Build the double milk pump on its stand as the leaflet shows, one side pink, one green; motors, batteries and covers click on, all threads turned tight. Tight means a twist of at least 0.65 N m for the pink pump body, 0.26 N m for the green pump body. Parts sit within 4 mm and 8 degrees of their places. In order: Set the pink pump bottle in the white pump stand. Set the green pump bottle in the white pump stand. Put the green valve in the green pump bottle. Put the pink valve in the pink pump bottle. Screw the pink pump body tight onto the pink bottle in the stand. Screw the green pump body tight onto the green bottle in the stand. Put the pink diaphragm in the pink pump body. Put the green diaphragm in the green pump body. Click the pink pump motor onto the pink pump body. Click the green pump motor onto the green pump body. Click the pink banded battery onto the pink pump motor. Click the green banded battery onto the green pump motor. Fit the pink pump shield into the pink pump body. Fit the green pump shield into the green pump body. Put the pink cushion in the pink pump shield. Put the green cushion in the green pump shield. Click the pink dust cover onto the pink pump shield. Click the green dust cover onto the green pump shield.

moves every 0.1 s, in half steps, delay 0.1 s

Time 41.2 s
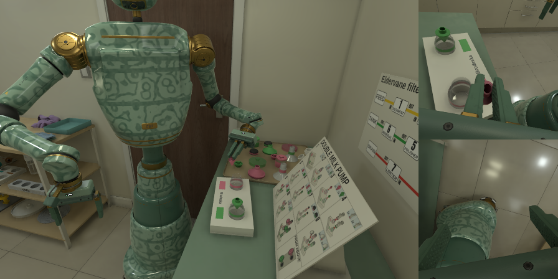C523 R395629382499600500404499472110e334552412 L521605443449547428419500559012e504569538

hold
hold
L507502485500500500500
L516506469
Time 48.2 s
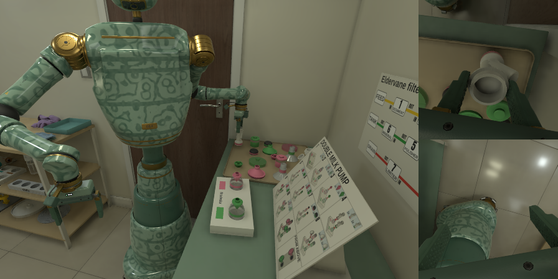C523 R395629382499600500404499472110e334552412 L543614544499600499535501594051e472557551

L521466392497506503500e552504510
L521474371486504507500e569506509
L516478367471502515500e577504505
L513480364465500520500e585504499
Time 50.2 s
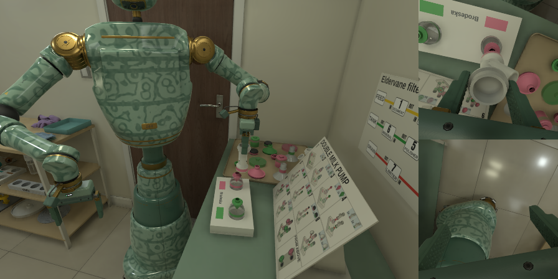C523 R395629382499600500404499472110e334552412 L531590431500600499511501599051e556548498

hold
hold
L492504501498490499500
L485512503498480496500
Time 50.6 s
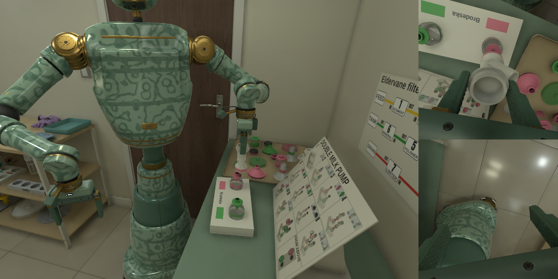C523 R395629382499600500404499472110e334552412 L531590431500600499510501600051e556548498

L483516504498478496500
L487516502497482497500
L490518502498488499500
L493522502498494499500
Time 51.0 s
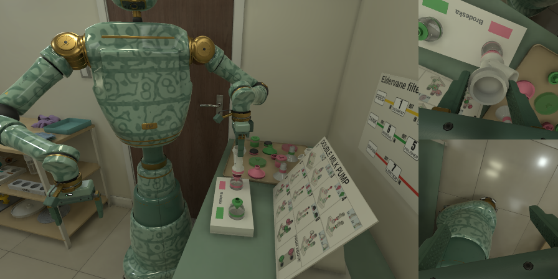C523 R395629382499600500404499472110e334552412 L527594431503600498495502600051e554550498

L497522500e485520508
L500522500e485520508
L502518501e489514507
L500512503500502500500
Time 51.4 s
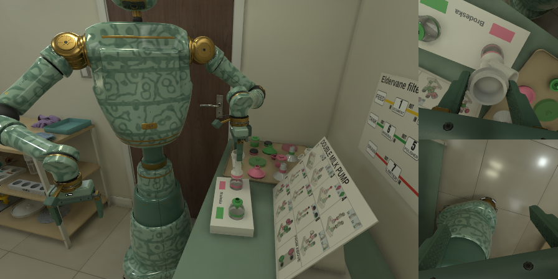C523 R395629382499600500404499472110e334552412 L527599431503600498493502600051e551554500

L499506502500522500500
L497506500500546500500
L497506503500572500500e492508509
L496506505499590502500
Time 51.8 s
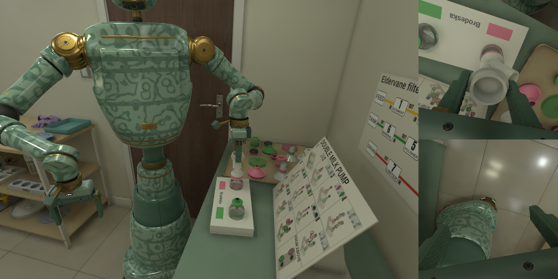C523 R395629382499600500404499472110e334552412 L527599431503600497516502599051e551554500

L496506505499598502500e491510511
L496506505500600500500
L498506506500600500500e492508509
L500506506502600501500
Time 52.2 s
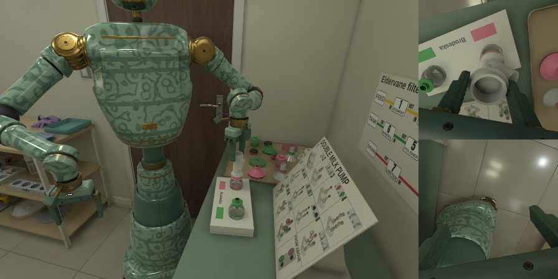C523 R395629382499600500404499472110e334552412 L526599432500600496577502564051e550555502

L500506506502600501500e492506506
L502506507500600500500
L502506507500600500500e493508505
L503506505502600501500
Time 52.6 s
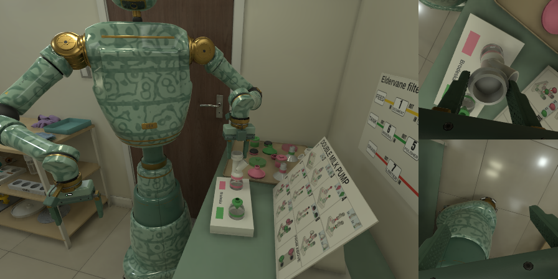C523 R395629382499600500404499472110e334552412 L526599433498600497600502496051e549556504

L505506504502602501500e493508499
L506506502502600501500
L506506502500600500500e491510498
L506506502500600500500
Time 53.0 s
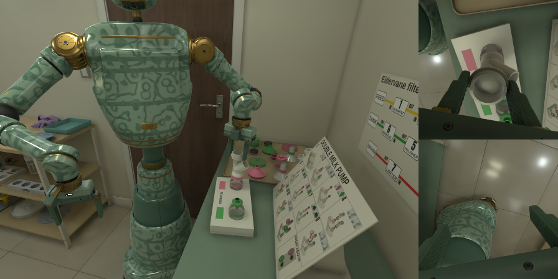C523 R395629382499600500404499472110e334552412 L527599434496600500572503430051e549557503

L504506501500600500500e488514495
L506506500500600500500
L504506498500602500500e487516494
L504506498500602500500
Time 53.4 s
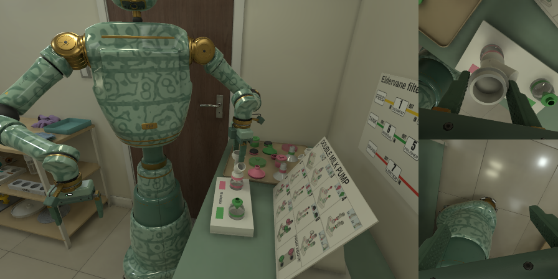C523 R395629382499600500404499472110e334552412 L528599434497600503507503400051e547558501

L503506497499600502500e483518496
L504506495499600502500
L501506496499600502500
L500506494499600502500e495506496
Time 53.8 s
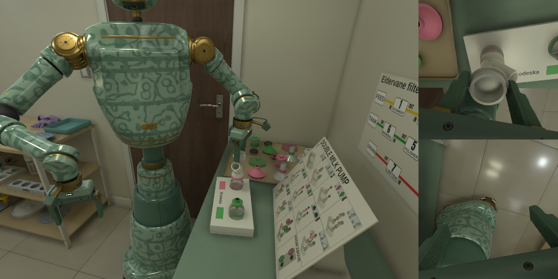C523 R395629382499600500404499472110e334552412 L529600433500600504438503422051e546560500

L498506493499600502500
L498506493499600502500e497502497
L497506495499600502500
L497508495500600503500
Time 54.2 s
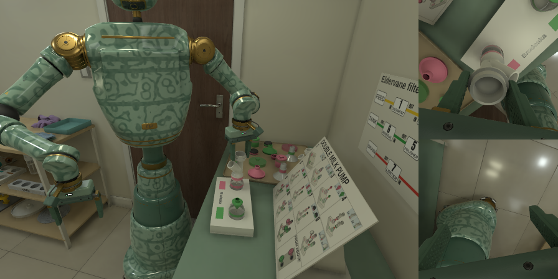C523 R395629382499600500404499472110e334552412 L529600432503600503401503483051e546560499

L495506496500600503500e479520503
L495506496499600502500
L494504498499602502500e476522506
L496502499500594500500
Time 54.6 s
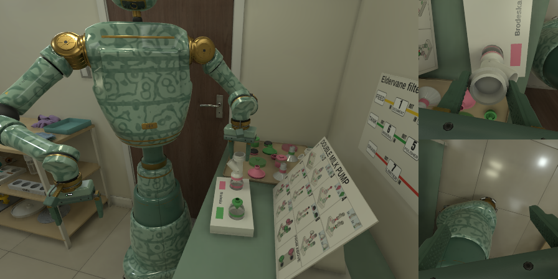C523 R395629382499600500404499472110e334552412 L528600431504600501416503554051e543563499

L496500499500560500500e486514501
hold
L500500500
hold
